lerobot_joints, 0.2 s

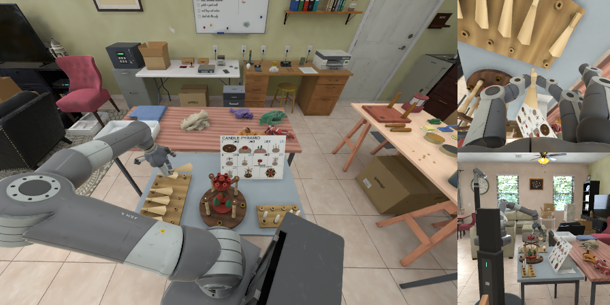R joints -31 55 -75 106 27 71 -35, 525 -244 194, -9 -21 -97, 73 -68 8, 5, tips 0 -16 175, 30 95 176, 0 12 177, -30 96 176. Torso joints 750. Base. Head -61 44. Camera -20 85 863, 35 -62 -70, -87 -49 0
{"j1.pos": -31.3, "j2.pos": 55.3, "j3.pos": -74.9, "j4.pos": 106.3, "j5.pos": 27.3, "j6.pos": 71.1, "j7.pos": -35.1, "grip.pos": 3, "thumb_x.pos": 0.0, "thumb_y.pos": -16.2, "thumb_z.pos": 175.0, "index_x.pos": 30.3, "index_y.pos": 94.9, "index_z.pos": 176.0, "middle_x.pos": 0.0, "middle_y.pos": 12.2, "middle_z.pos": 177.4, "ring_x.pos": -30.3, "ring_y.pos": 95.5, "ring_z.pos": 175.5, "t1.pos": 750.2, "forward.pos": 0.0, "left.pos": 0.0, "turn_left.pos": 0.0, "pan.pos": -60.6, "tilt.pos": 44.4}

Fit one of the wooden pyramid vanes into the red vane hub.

{"j1.pos": -34.2, "j2.pos": 48.8, "j3.pos": -78.9, "j4.pos": 113.8, "j5.pos": 24.9, "j6.pos": 66.4, "j7.pos": -43.4, "grip.pos": 0, "thumb_x.pos": 0.0, "thumb_y.pos": 8.0, "thumb_z.pos": 163.3, "index_x.pos": 30.3, "index_y.pos": 94.7, "index_z.pos": 175.7, "middle_x.pos": 0.0, "middle_y.pos": -23.8, "middle_z.pos": 156.4, "ring_x.pos": -30.3, "ring_y.pos": 95.0, "ring_z.pos": 175.7, "t1.pos": 749.4, "forward.pos": 0.0, "left.pos": 0.0, "turn_left.pos": 0.0, "pan.pos": -60.6, "tilt.pos": 44.4}
